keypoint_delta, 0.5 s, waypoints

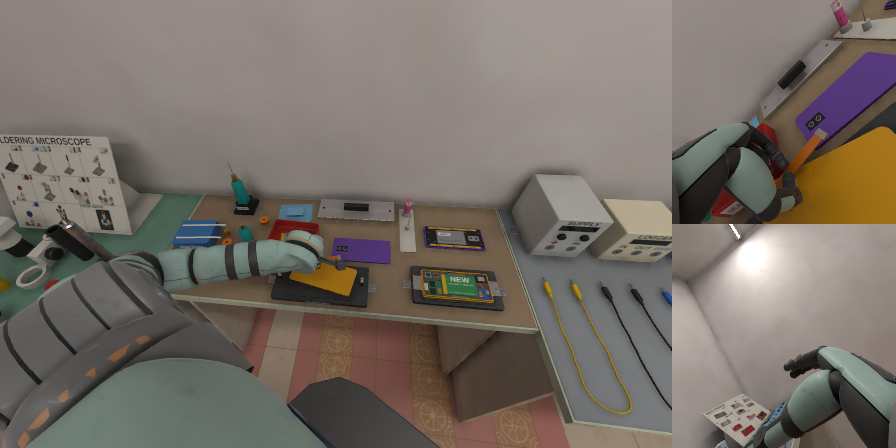R 472 498 -107, 55 -8 83, 76 -36 -54, 81, tips 13 -10 103, 18 89 104, 3 90 105. L -78 618 405, 0 100 0, -1 0 -100, 1, tips 14 -28 90, 15 -48 92, 6 -36 56. Base. Head 37 45. Camera 658, -4 76 65, 100 5 0

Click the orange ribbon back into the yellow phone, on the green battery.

R500500500500500500500501500 L541456490498500505499500496t501497499i501504498m500500500 B500500500 E499500
